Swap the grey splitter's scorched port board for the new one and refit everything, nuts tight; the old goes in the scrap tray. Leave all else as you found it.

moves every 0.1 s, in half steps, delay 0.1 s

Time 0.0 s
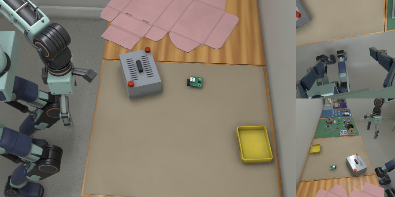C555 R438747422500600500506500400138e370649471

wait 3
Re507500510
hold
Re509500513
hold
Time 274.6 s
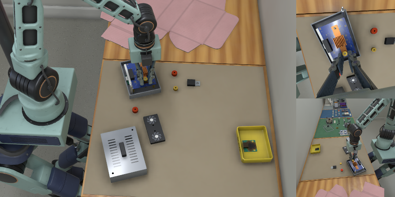C555 R490774468500600500600500496016e424649452

R494500502500606500500
R497500502500574500500
R498500501500530500506
R502500499500468500500
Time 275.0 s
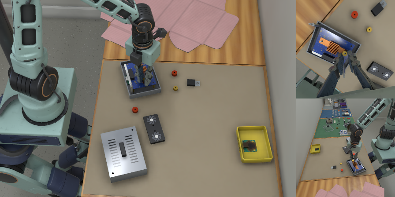C555 R489774468500600500584500446015e423649452

R506500498500414500500
R509500498500392500500
R507500500500388500500
R507500502500388500500
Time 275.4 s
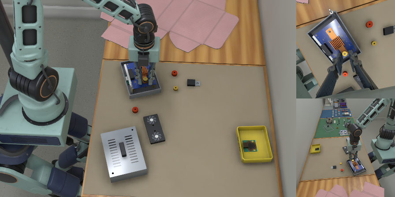C555 R491774468500600500599500515022e425649451

R507500502500388500500
R505500504500390500500e505502506
R505500504500394500493
R504500505499426498500
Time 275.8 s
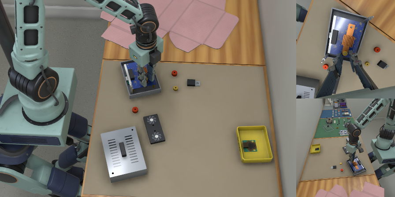C555 R492774469500600500557500582019e426649452

hold
R499500498500532500500
R496500495500584500500
R494500495500608500500
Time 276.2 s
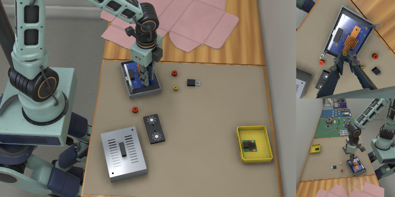C555 R492774468500600500569500572015e426649452

R495500496500614500500
R493500498500612500500
R493500500500612500500
R493500500500610500500e492500509
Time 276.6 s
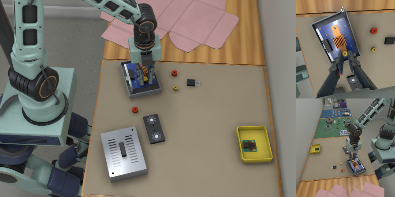C555 R490774468500600500599500486015e424649451

R494500502501606502500
R497500502501574502500
R498500501500530500506
R502500499500468500500
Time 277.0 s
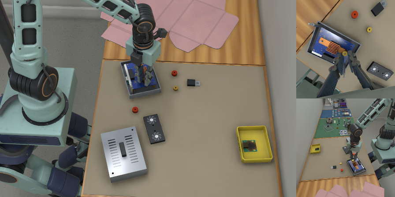C555 R490774468500600500584500446016e423649453

R506500498500416500500
R508500497500392500500
R507500500500388500500
R507500502500388500500
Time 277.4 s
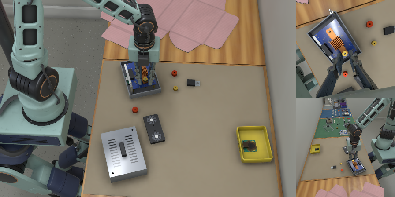C555 R491774468500600500599500515022e425649452

R508500504500388500500
R505500504500388500500
R505500504500394500493e502500503
R504500505500428500500
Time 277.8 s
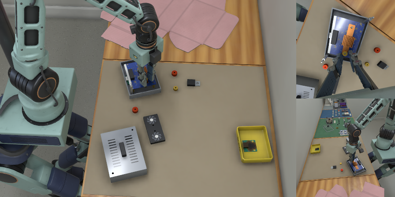C555 R492774469500600500550500586019e426649452

hold
R499500498502534499500
R496500495502584499500
R494500495500606500500
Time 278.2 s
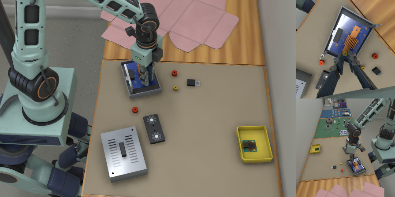C555 R492775468500600500569500572015e426649451

R494500495500612500500
R493500498500612500500
R493500500500612500500e492500509
R493500500500612503500
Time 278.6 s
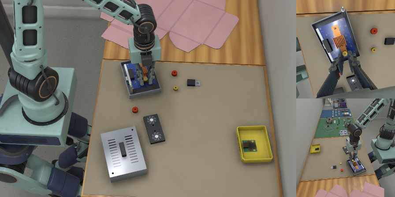C555 R490775468500600500600500496015e424649452

R494500502501606502500
R496500501500574500500
R498500501500536500500
R500500500500514500500
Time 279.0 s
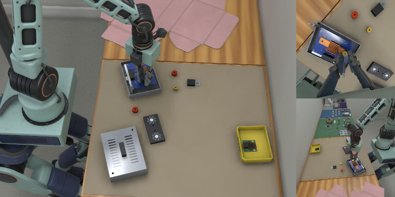C555 R489774468500600500583500444015e423649452

R500500500
R500500500500500500500
hold
R500500500500492500506
R503500498500454500500
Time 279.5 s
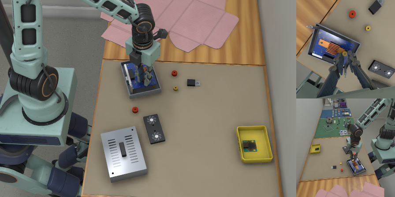C555 R489775468500600500582500443015e423649452

R505500496500412500500
R506500498500392500500
R508500501500388500500
R508500501500388500500
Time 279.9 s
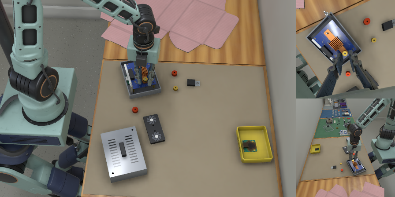C555 R491774468500600500600500504021e425649451

R507500502499388498500e504502505
R506500505499388498500
R505500506500394500494
R504500502500428500500
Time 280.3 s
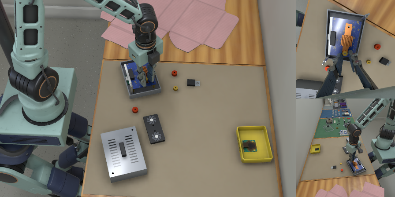C555 R492775469500600500564500577021e426649452

R501500502500472500500
R497500500500532500500
R495500496500584500500
R495500496500608500500
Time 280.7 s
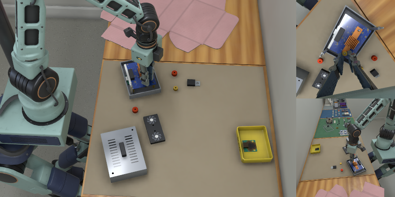C555 R492775468500600500569500572016e426649452

R495500496500612500500
R493500498500612500497
R493500498500612500500e492500506
R493500500500614500508
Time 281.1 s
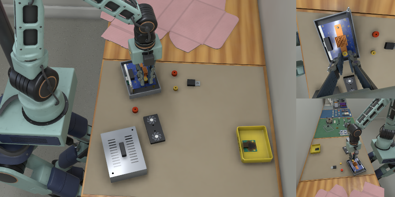C555 R491775468500600500600500507016e424649452

R492500503500604500500
R497500502500572500500
R497500500501530502510
R502500499501468502505
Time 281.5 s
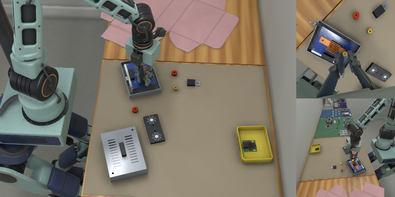C555 R490775468500600500584500446018e424649452

R506500498500416500500
R509500498499394498500
R507500500500388500500
R506500501500388500500e505502504
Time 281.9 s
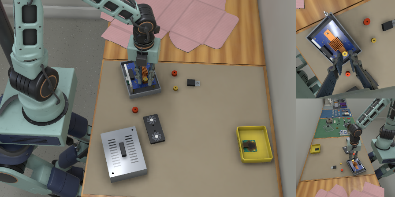C555 R491775468500600500599500515021e425649451

R507500502500388500500
R506500505500388500500
R505500504500394500494
R504500505499426498500
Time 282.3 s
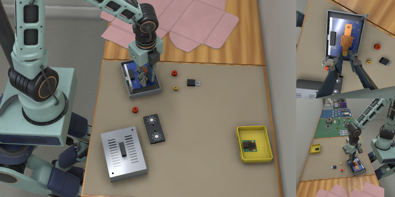C555 R492775469500600500564500577021e426649452

hold
R499498498500532500500
R496498495502584499500
R495500494502608499500
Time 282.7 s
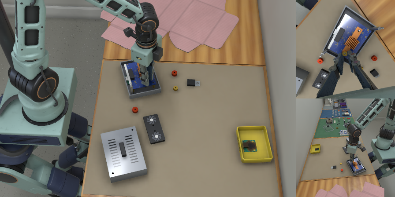C555 R492774468500600500570500572017e426649451

R495500496501612502500e493500508
R493500498500612503500
R493500500500612500500
R493500500500612500500
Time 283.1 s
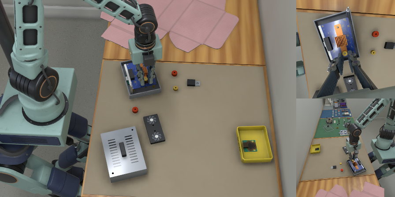C555 R491774468500600500600500508016e424649452

R492500503500606500500
R494502502500574500500
R498500501500530500505
R502500499500468503500
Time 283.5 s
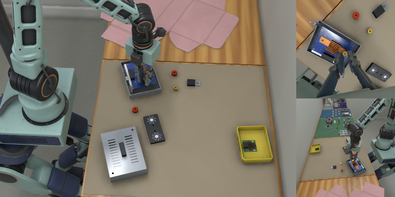C555 R490775468501600500584500446016e423649452

R506500498498414501500e505500506
R508500497500392500500
R507500500500388500500
R508500501500388500500
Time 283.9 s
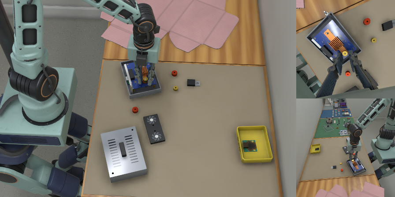C555 R491774468500600500600500504021e425649452

R508500504500386500500
R505500504500388500500
R504500505500396500494
R504500505500428500500
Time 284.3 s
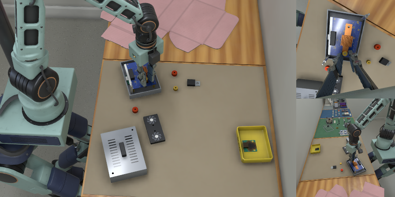C555 R492775469500600500564500577021e426649451

R501500502500462500500
R502500499502490499500
R502500499502506499500
R500500500500510500500
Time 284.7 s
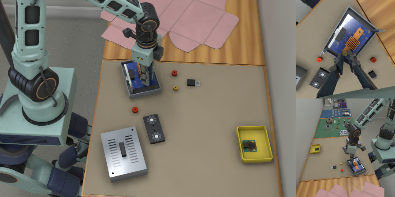C555 R492775469500600500544500590016e427649451

R500500500498508501500
hold
hold
R500502500502500499492
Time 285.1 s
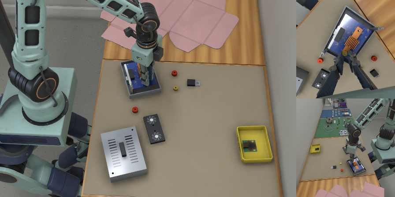C555 R492775469500600500548501588015e427649451

R500506500502506499492
R499506498500532500492e498502511
R498506497498558501500
R496506495500570500500
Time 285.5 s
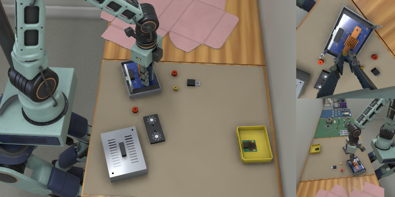C555 R492775469500600500561500579015e426649452

R495506496500570500500
R498506497500544500500
R499506498498518501500
hold
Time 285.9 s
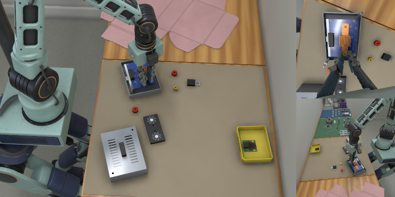C555 R492775468500600500586500551014e426649452

R500506500
R500506500500506500500
R497506500500534500500
R496506498500560500500
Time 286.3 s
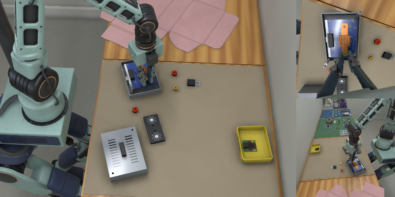C555 R492775468500600500589500546014e425649452

R497506500500546500500
hold
hold
hold
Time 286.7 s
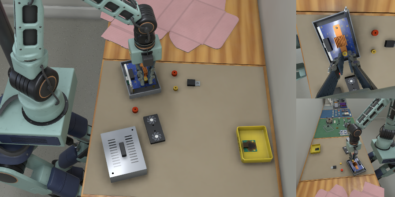C555 R491775468500600500597500523014e425649452

hold
R497506500500534500500
R494506499500562500500
R497506500498548501500
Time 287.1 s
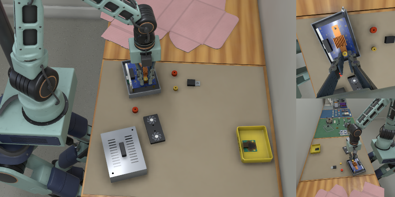C555 R491775468501600500600499496014e425649451

R497506500498520501500
hold
hold
hold
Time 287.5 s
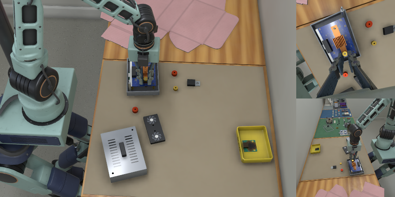C555 R491775468501600500600499492014e424649452

R499502498
R499498498498500501510
R499498498498500501507
hold
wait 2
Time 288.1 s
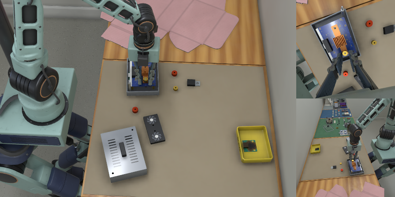C555 R490775468500600499600500492022e424649452

hold
R503482500
R510464500500496500508
R531468502502482499500
R554482503500470500500e526510538
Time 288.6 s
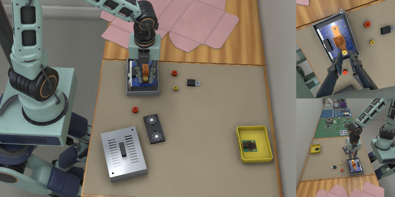C555 R492770468500600500600500495026e424648450

R564500503498466501500
R562514504500466500500
R566528501500464500500
R567534503500464500500
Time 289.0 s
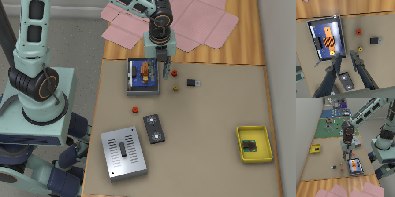C555 R505770469499600500598501520030e435653461

R555532504502470499500
R538522502500478497500
R520510500500488497500
hold
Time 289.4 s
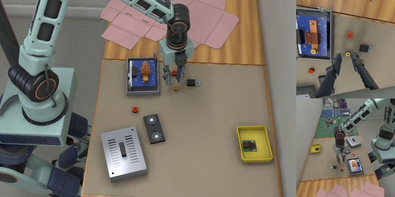C555 R516776469499600500592501540030e444658465

hold
hold
hold
hold
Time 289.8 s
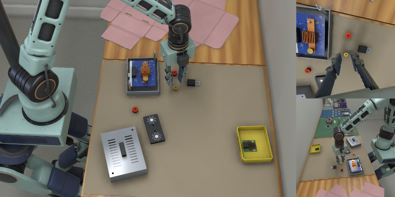C555 R516777469500600500592500540030e443657465

R500520500500500500492
R500540500
R500538500
R500524500
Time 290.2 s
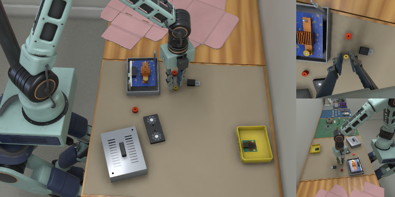C555 R516782469500600500592500540022e446659467

hold
hold
hold
R500500500500500500478
hold
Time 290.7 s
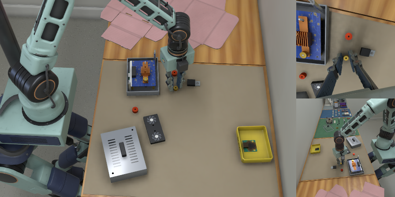C555 R516784469500600500592500540022e447660467

hold
hold
hold
hold
